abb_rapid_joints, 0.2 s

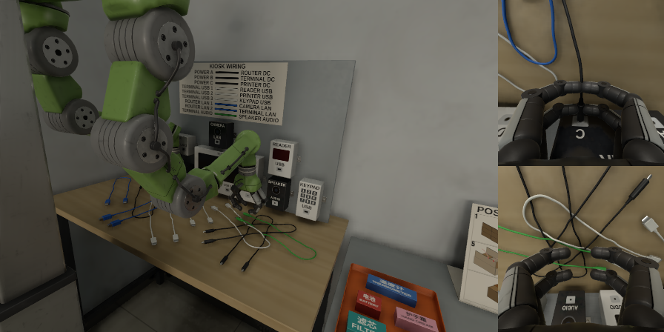R joints 1 -17 43 84 134 128 44, 472 -202 934, 14 0 -99, 0 100 0, 26, tips 18 -21 131, 18 21 131, -18 21 131, -18 -21 131. L joints 10 18 38 34 147 106 46, 599 289 894, 5 0 -100, 0 100 0, 0, tips 19 6 129, 18 -5 130, -18 -10 129, -18 11 129. Torso joints 820. Base. Camera -247 -581 1336, 85 45 -28, 49 -87 6
T_ROB_R: MoveAbsJ [0.6,-16.8,42.9,84.3,134.3,128.0,43.6], vmax, fine, tool0;
T_ROB_R: g_MoveTo 25.7;
T_ROB_R: Set_thumb [18.4,-20.8,130.8];
T_ROB_R: Set_index [18.4,20.9,130.7];
T_ROB_R: Set_middle [-18.4,20.9,130.7];
T_ROB_R: Set_ring [-18.4,-20.9,130.8];
T_ROB_L: MoveAbsJ [10.2,18.3,37.5,34.1,147.2,105.8,46.4], vmax, fine, tool0;
T_ROB_L: g_MoveTo 0.0;
T_ROB_L: Set_thumb [18.7,6.1,129.4];
T_ROB_L: Set_index [18.4,-4.7,129.5];
T_ROB_L: Set_middle [-18.4,-10.2,129.3];
T_ROB_L: Set_ring [-18.4,10.5,129.4];
Set_torso [819.7];
Set_base [0.0,0.0,0.0];

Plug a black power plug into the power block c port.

T_ROB_R: MoveAbsJ [0.6,-16.5,42.7,84.0,134.4,127.9,43.7], vmax, fine, tool0;
T_ROB_R: g_MoveTo 25.5;
T_ROB_R: Set_index [18.4,21.2,130.8];
T_ROB_R: Set_middle [-18.4,21.2,130.8];
T_ROB_R: Set_ring [-18.4,-21.5,130.7];
T_ROB_L: MoveAbsJ [10.0,21.5,35.4,32.4,147.6,104.6,47.1], vmax, fine, tool0;
T_ROB_L: Set_thumb [18.4,-13.0,113.4];
T_ROB_L: Set_index [18.4,23.7,104.1];
T_ROB_L: Set_middle [-18.4,19.2,105.4];
T_ROB_L: Set_ring [-18.4,-18.4,105.3];
